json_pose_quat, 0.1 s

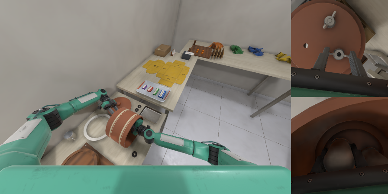R 490 135 124, 64 76 -11, -45 26 -85, 49. L 535 221 125, -66 -66 -35, 71 -40 -58, 45. Base. Head 0 48. Camera 133 2 769, 67 0 -75, 0 -100 0
{"right": {"position": [0.490, 0.135, 0.124], "rotation": [0.667, -0.604, 0.433, -0.051], "gripper": 0.049}, "left": {"position": [0.535, 0.221, 0.125], "rotation": [0.034, 0.613, 0.546, -0.570], "gripper": 0.045}, "base": [0.000, 0.000, 0.000], "head": [0.000, 0.838]}

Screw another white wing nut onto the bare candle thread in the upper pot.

{"right": {"position": [0.492, 0.137, 0.126], "rotation": [0.669, -0.602, 0.433, -0.051], "gripper": 0.039}, "left": {"position": [0.536, 0.216, 0.125], "rotation": [0.024, 0.608, 0.551, -0.571], "gripper": 0.035}}
